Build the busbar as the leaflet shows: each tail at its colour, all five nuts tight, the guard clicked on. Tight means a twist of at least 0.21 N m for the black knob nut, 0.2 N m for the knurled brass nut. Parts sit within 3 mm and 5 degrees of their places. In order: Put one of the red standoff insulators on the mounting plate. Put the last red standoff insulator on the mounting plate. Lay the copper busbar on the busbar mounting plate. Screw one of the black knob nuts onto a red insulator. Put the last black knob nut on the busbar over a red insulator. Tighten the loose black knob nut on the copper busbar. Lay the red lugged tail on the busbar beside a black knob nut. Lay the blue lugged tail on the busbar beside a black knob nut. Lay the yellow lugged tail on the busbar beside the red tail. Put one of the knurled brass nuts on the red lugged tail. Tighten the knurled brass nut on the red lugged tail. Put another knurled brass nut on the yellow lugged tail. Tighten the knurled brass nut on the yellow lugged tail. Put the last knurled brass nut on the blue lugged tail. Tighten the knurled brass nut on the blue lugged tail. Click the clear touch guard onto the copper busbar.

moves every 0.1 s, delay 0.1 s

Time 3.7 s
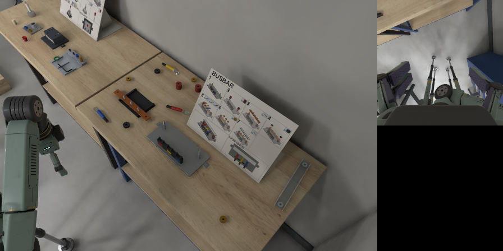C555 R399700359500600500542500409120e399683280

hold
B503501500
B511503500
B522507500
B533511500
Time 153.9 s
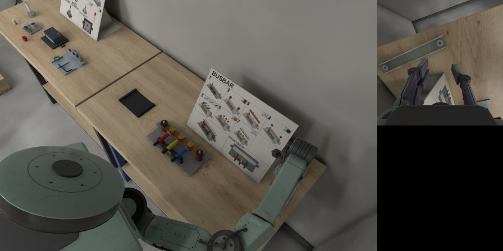C555 R588746355499600500407499463053e528701287

R543502527499555498500
R538506524499555498500
R532511521500550498500
R529521518500534498500
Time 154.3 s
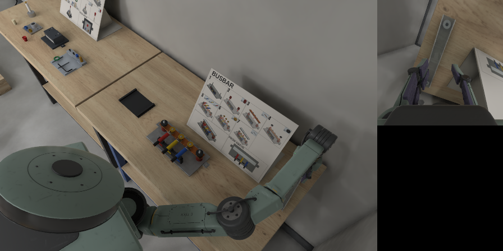C555 R606747366499600500409499541053e535702310

R525530515500517499500
R515531509500506499500
R506524503
R501513500
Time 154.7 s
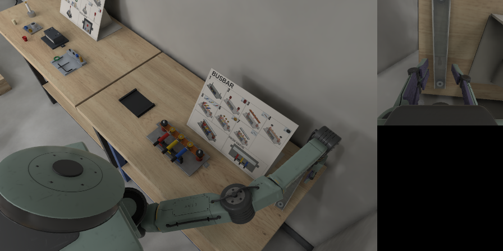C555 R614759371499600500422500562053e539710323

hold
hold
hold
R494507493
R488513486
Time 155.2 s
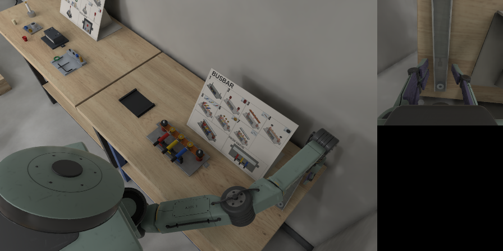C555 R614761371500600500422500562053e539711321

R486514483
R488511487501501500500
R493507493
R497503497500500501500
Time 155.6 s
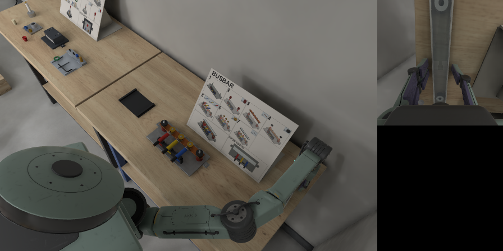C555 R609766365501600500422501562053e538710308

hold
hold
R500500500500500500473
hold
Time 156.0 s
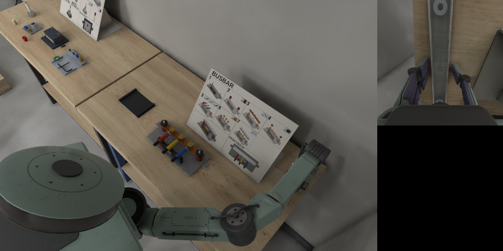C555 R608767364500600500422500562053e538710307

hold
hold
hold
hold
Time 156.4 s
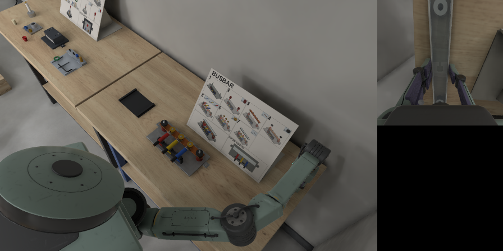C555 R608767364500600500422500562038e538710307

hold
hold
R500497500
R501484500
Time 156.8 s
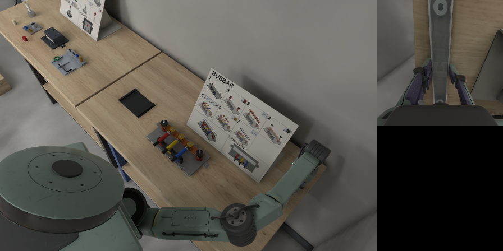C555 R608767364500600500422500562037e538710307

R499469500
R491457494
R480453487
R467465478500494501500e484481465
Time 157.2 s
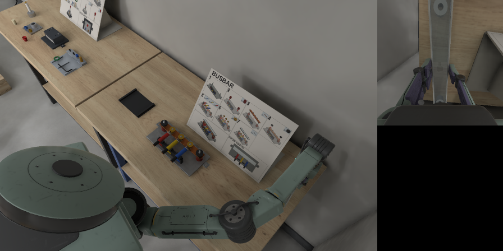C555 R607755363500600500422500562037e536705308

R457478470500488501500e481491449
R452492467500487501500e481504443
R449497467500488501500e478505445
R446499473500487502500
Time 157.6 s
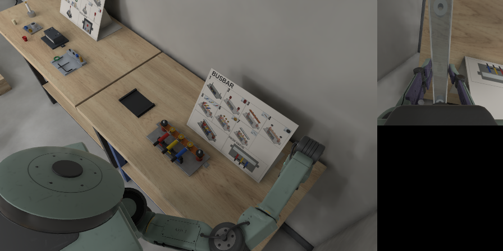C555 R590744352501600500414501551037e528700288

R444500481500487502500
R442501494499485501500
R441500507500482502500
R445500520500480502500
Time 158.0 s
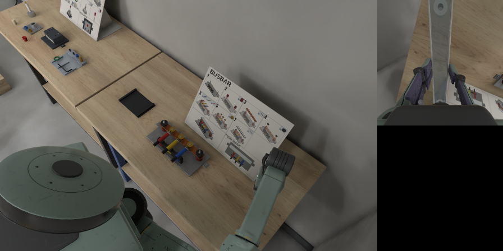C555 R566744344502600500406501533037e516700270

R449501529500477502500
R452501538500477501500
R457500542500479501500
R459500545500480501500e528509533
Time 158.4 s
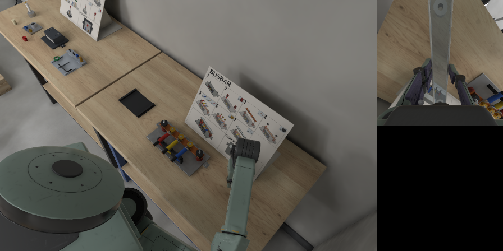C555 R541744358501600500400501499037e519698274

R460500548500481501500e530510540
R461501548501482501500
R462500547501482500500
R462500546501482500500e517499550
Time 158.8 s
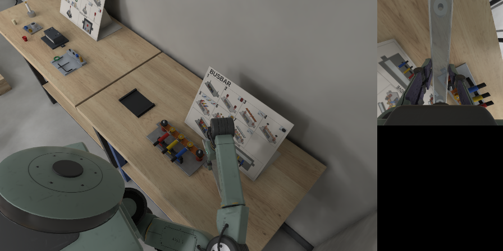C555 R526744376500600500403500474037e528700287

R461500547500481501500e520508558
R462500547500482501500e514506559
R462500547501482500500e506500558
R465501543501482500500
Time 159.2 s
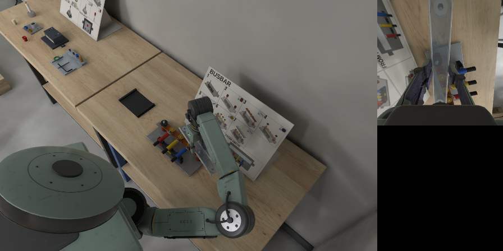C555 R510744396500600499414499448037e535701312

R469502537501482500500
R478506527501489500500
R487508517501496500500
R495505507
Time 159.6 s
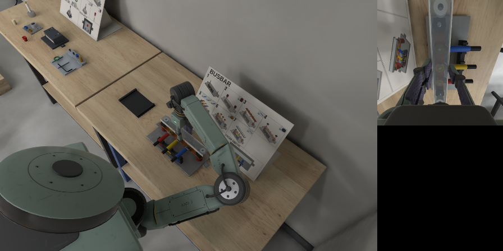C555 R497746412500600499429500430037e534700332

hold
R500500500
hold
hold
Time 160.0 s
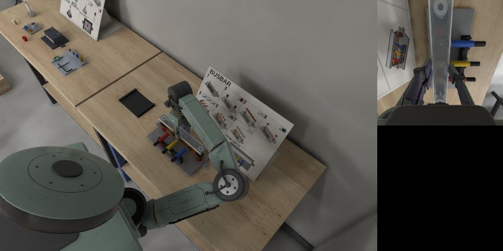C555 R495747414500600500429500430037e534700334

R498501501
R497503501
R498504501
R500504501
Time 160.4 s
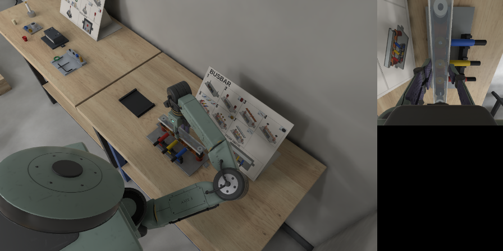C555 R495748414500600500429500430037e534701334

R500504501
R500504501
R500502500
R500502498
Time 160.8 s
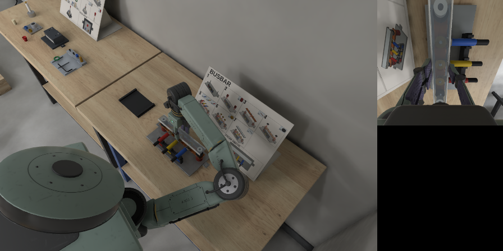C555 R495749415500600500429500430037e534701335

R500505499
R500508500
R500506501
hold
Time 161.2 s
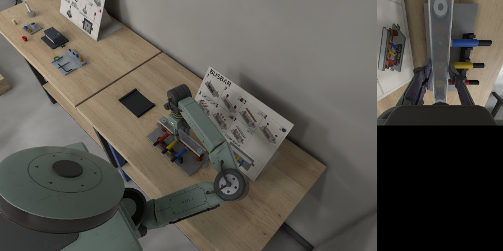C555 R495752415500600500429500430037e535702334

hold
R500504500
R500508500
R500510500
R500512500
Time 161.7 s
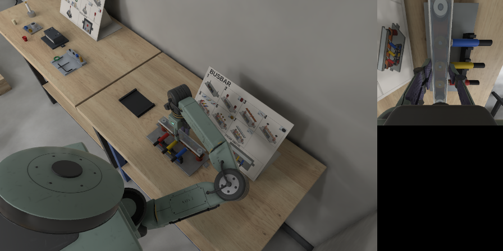C555 R495752415500600500429500430037e535703335

R500512500
R500511500
R500507500
R500503500
R500500500
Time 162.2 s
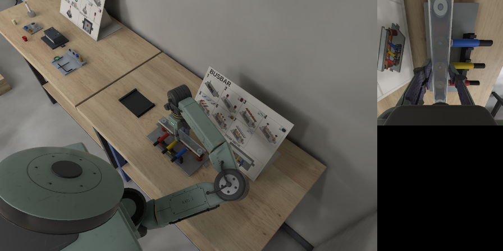C555 R495752415500600500429500430037e535703335

R500498500
R500497500
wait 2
R500497500500500500533
hold
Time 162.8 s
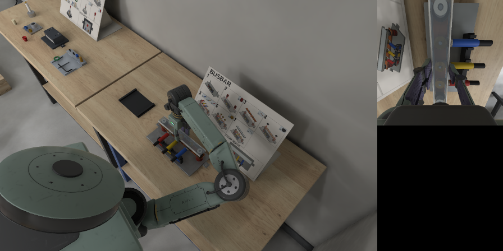C555 R495752415500600500429500430037e535703334

hold
hold
hold
hold
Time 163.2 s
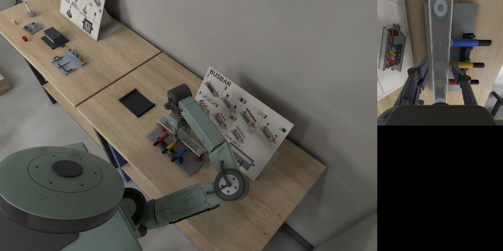C555 R495751415500600500429500430058e535702334

hold
hold
R499493499
R497481497
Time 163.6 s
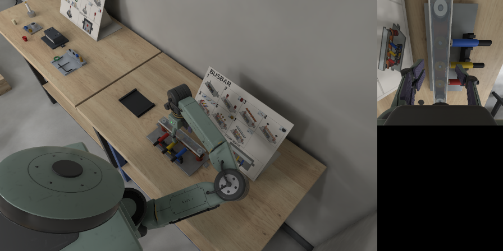C555 R495751415500600500429500430070e535702334

R490472490
R477470478e497492495
R469473469e500498495
R465479465e499495493
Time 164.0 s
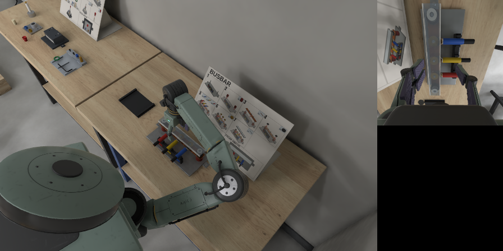C555 R489741410500600501429500430070e533698333

R466483465
R469485468
R474488474
R482493482
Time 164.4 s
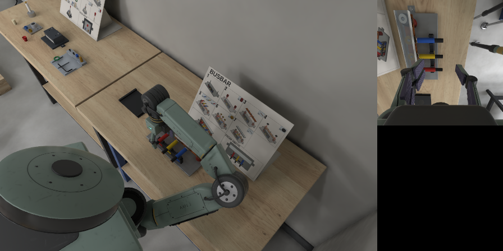C555 R475732395501600501429501430070e532694329

R489496490
R495498496
hold
hold
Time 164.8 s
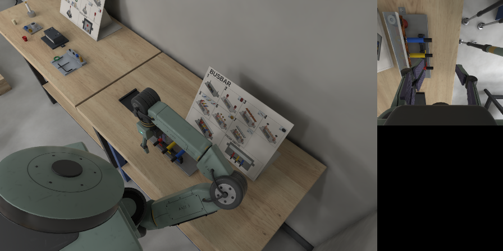C555 R470730390500600501429501430070e531692327

hold
hold
hold
hold
